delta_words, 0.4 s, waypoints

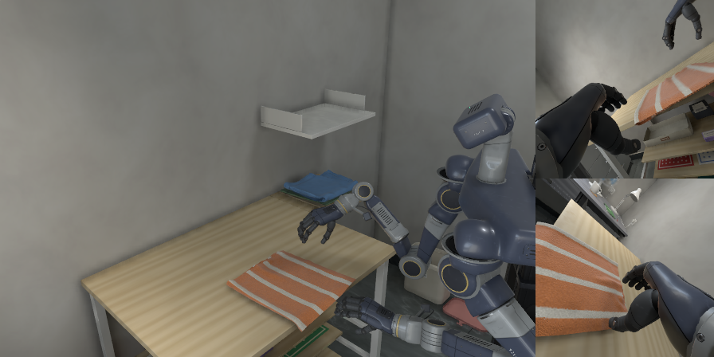R 137 812 1346, -39 92 2, -84 -35 -40, 69, tips 15 5 125, 21 89 126, 4 89 125, -12 90 122, -27 91 108. L 210 874 1013, -63 67 39, 58 74 -35, 70, tips 15 -5 124, 21 -89 126, 4 -90 125, -13 -89 122, -28 -91 109. Base. Camera 1735, -1 39 92, 100 3 0

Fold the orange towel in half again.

R right 55 down 7 near 40 tipnear 6 cw 9 tipleft 8 open 1t500499500i500500500m500500500r500500500l500501500 L right 0 close 1t500500501i500500500m500500500r500500500l500500500 B500500500
